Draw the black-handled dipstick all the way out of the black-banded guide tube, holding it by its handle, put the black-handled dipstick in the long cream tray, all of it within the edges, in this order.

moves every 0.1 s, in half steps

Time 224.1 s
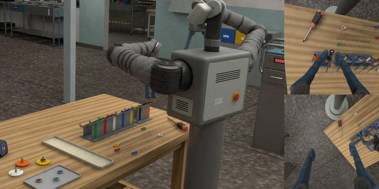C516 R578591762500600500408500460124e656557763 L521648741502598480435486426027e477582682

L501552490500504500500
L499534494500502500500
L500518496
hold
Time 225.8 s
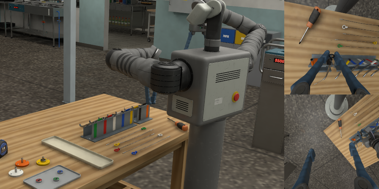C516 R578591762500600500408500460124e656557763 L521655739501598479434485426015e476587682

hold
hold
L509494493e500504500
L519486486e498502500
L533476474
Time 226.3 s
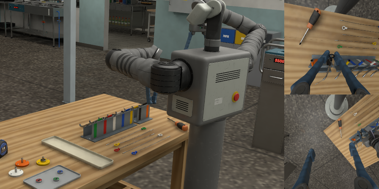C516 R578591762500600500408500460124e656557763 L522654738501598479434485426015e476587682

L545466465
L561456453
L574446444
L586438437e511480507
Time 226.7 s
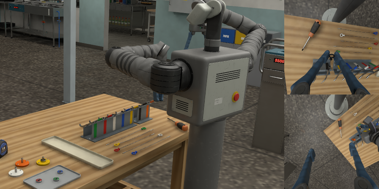C516 R578591762500600500408500460124e656557763 L532647731501598480434485426015e475585681

L589432432e515480508
L584424435e517476510
L576416438500498498500
L559406445502498496500
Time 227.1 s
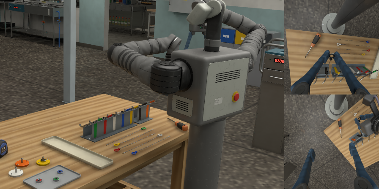C516 R578591762500600500408500460124e656557763 L545635721501598480434486426015e478581683

L543396455501496494500
L522390465503496494500
L507386475503496494500e490444485
L494384485505494491500e486444479
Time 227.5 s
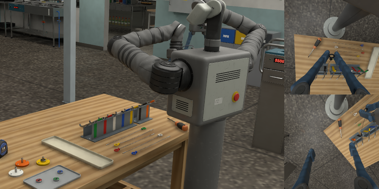C516 R578591762500600500408500460124e656557763 L548618715505598483435490424015e477572682

L487384489505494491500e483444476
L481386494505494491500e483438472
L479388494505494491500e487436471
L479392496505496493500e489438471
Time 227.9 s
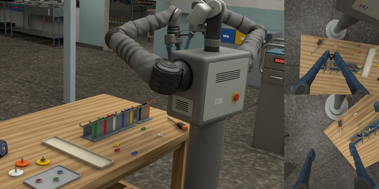C516 R578591762500600500408500460124e656557763 L546602714510598486437495422015e475563677

L481398496505496493500
L485416496506496495500
L488436497504496496500
L492462499
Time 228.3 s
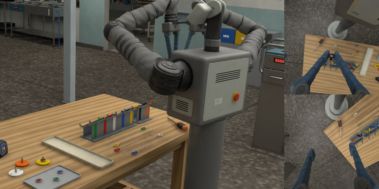C516 R578591762500600500408500460124e656557763 L543587714513599489439500421015e474555673

L496480498
hold
hold
hold
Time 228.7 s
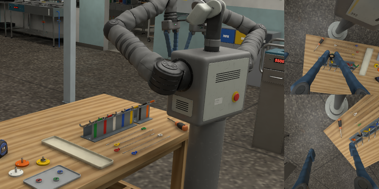C516 R578591762500600500408500460124e656557763 L543585713514598489439500420015e474553673

hold
hold
hold
hold
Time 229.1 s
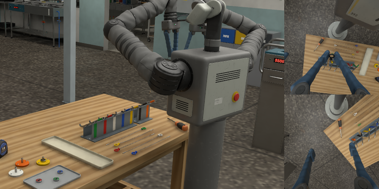C516 R578591762500600500408500460124e656557763 L543585713514598489439500420015e474553673

hold
hold
hold
hold
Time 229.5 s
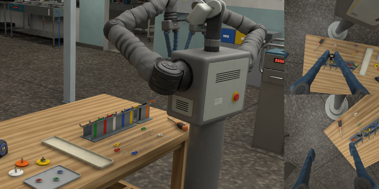C516 R578591762500600500408500460124e656557763 L543585713514598489439500420015e474553673

hold
hold
hold
hold
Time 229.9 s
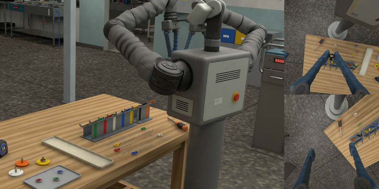C516 R578591762500600500408500460124e656557763 L543585713514598489439500420015e474553673

hold
hold
hold
hold
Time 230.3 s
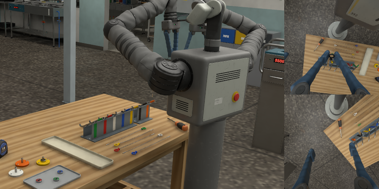C516 R578591762500600500408500460124e656557763 L543585713514598489439500420015e474553673

hold
hold
hold
hold
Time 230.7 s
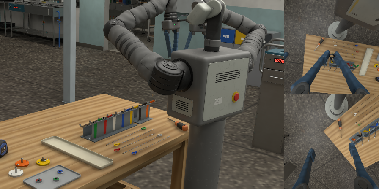C516 R578591762500600500408500460124e656557763 L543585713514598489439500420015e474553673

hold
hold
hold
hold
hold
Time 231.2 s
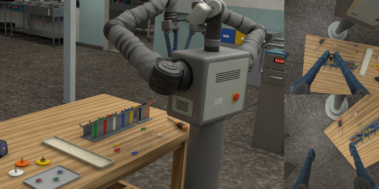C516 R578591762500600500408500460124e656557763 L543585713514598489439500420015e474553673

hold
hold
hold
hold
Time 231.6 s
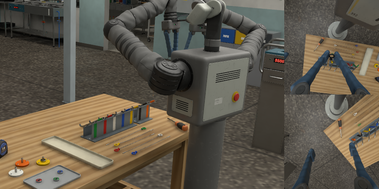C516 R578591762500600500408500460124e656557763 L543585713514598489439500420015e474553673

hold
hold
hold
hold
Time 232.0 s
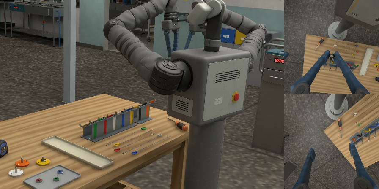C516 R578591762500600500408500460124e656557763 L543585713514598489439500420015e474553673

hold
hold
hold
hold
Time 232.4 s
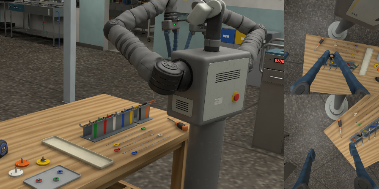C516 R578591762500600500408500460124e656557763 L543585713514598489439500420015e474553673

hold
hold
hold
hold
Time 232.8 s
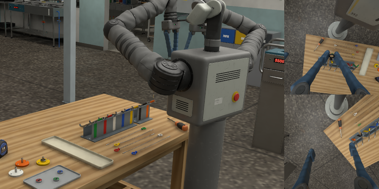C516 R578591762500600500408500460124e656557763 L543585713514598489439500420015e474553673

hold
L498500500
L496500498
L487500493
L478502486502498502500
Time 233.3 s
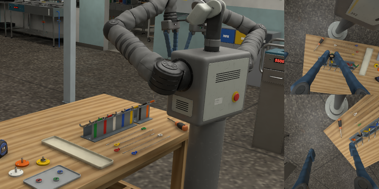C516 R578591762500600500408500460124e656557763 L543585713514598489439500420015e473553672

L465502478502496502500
L452504469502494502500
L437504460500494502500
L425506454500492502500e440512444
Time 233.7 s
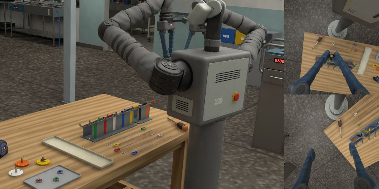C516 R578591762500600500408500460124e656557763 L536586709513599491441501419015e467554667

L410506445500490504500e430514431
L399508436500488504500
L388508430501488506500
L381508426501488506500
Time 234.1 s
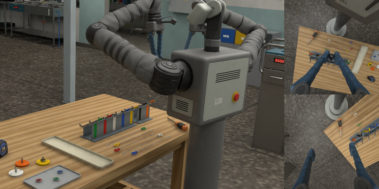C516 R578591762500600500408500460124e656557763 L523587701512599493446501416015e455557655

L379508424501488506500
L377508425501488506500e438506372
L377510423501486506500e446508367
L377510423501486506500e453508364
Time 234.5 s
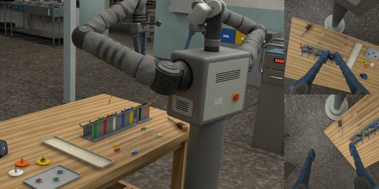C516 R578591762500600500408500460124e656557763 L501588688510599495452500412015e444558635

L377510423501486506500e463506361
L377510423501488506500e473506360
L377512423501488506500
L377514423503488508500
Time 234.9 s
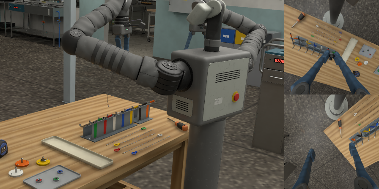C516 R578591762500600500408500460124e656557763 L482590676508600496459500409015e439559613

L379518422501488506500
L379522424501490506500e508504368
L383526426501490506500
L388528430
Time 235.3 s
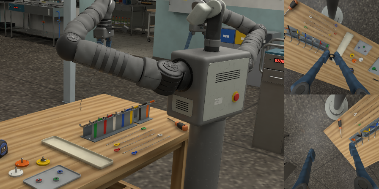C516 R578591762500600500408500460124e656557763 L463593664506600498464500407015e439561592

L399528436500494504500
L407530444500494504500
L422528452e515512438
L433526459
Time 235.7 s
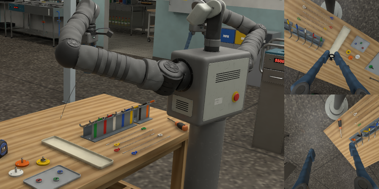C516 R578591762500600500408500460124e656557763 L448598655505600499467500405015e441564579

L448520467500498502500
L461518476
L474512485
L485508492
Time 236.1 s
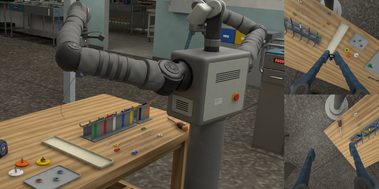C516 R578591762500600500408500460124e656557763 L441601651504600499468500405015e443565573

hold
L498500498500500502500
hold
L500500500
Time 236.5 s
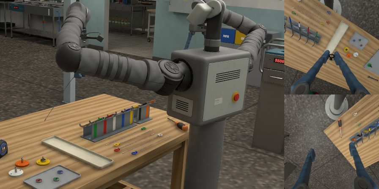C516 R578591762500600500408500460124e656557763 L440601650503600499468500405015e443566573

hold
hold
hold
hold
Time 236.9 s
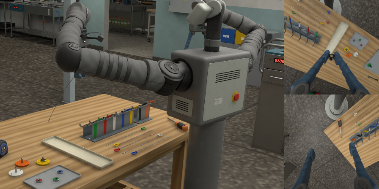C516 R578591762500600500408500460124e656557763 L440601650503600499468500405015e443566573

hold
hold
hold
hold
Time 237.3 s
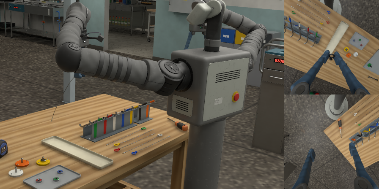C516 R578591762500600500408500460124e656557763 L440601650503600499468500405015e443566573

hold
hold
hold
hold
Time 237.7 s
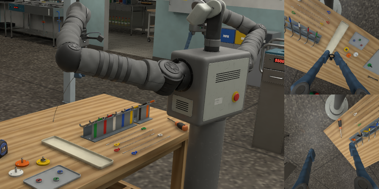C516 R578591762500600500408500460124e656557763 L440601650503600499468500405015e443566573

hold
hold
hold
hold
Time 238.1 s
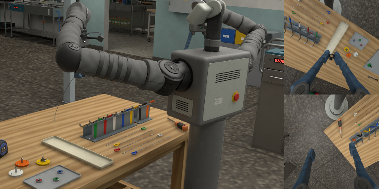C516 R578591762500600500408500460124e656557763 L440601650503600499468500405015e443566573

hold
hold
hold
hold
